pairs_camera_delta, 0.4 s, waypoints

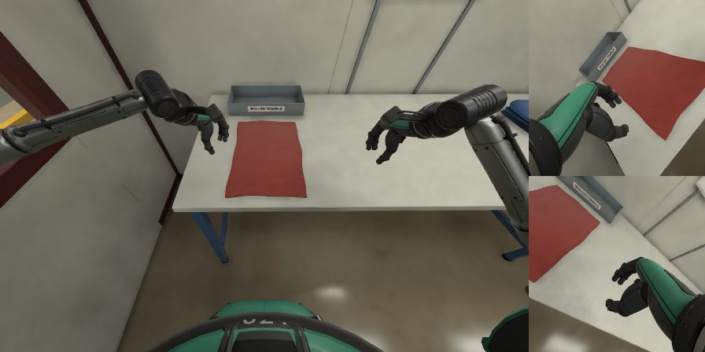R 308 -64 513, 0 64 77, -1 -77 64, 39, tips 15 20 125, 23 73 126, 6 74 126, -10 40 66, -21 39 59. L -138 -94 543, 0 63 78, -37 72 -59, 45, tips 16 -17 125, 24 -77 125, 6 -77 125, -10 -40 66, -21 -39 60. Base. Head 0 46. Camera 1340, 0 -64 -77

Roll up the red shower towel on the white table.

R: position x=-47 y=+17 z=+17 rotation rx=+0.9 ry=-3.2 rz=-1.6 grip=-19 thumb thumb_x=+0 thumb_y=+10 thumb_z=-2 index index_x=+0 index_y=-6 index_z=-1 middle middle_x=+0 middle_y=-7 middle_z=-1 ring ring_x=+0 ring_y=+0 ring_z=-1 little little_x=+0 little_y=+0 little_z=-1 | L: position x=+11 y=+23 z=+10 rotation rx=+0.6 ry=+0.3 rz=-2.2 grip=-18 thumb thumb_x=+0 thumb_y=-13 thumb_z=-1 index index_x=+0 index_y=+10 index_z=+0 middle middle_x=+0 middle_y=+9 middle_z=-1 ring ring_x=+0 ring_y=+1 ring_z=+0 little little_x=+0 little_y=+0 little_z=+0 | base forward=+0 left=+0 turn_left=+0.0
